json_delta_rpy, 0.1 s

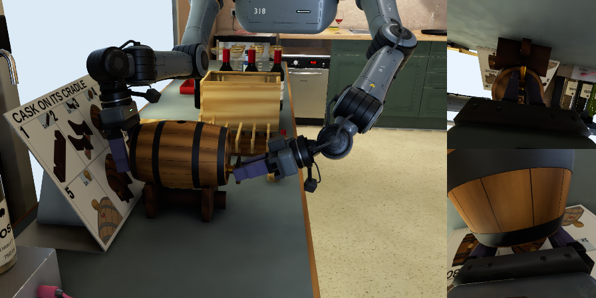R 664 -266 107, 7 20 -98, 99 10 9, 92. L 638 -25 91, 9 -93 -37, 100 10 0, 17. Base. Camera 1455 125 464, -91 -21 -36, -22 97 0

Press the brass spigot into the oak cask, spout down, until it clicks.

{"right": {"position": {"x": -0.3, "y": 2.1, "z": -0.6}, "rotation": {"roll": 0.2, "pitch": 0.2, "yaw": 0.2}}, "left": {"position": {"x": -0.1, "y": -3.0, "z": 0.3}, "rotation": {"roll": -0.2, "pitch": 0.0, "yaw": -0.2}, "grip": 0.00}}
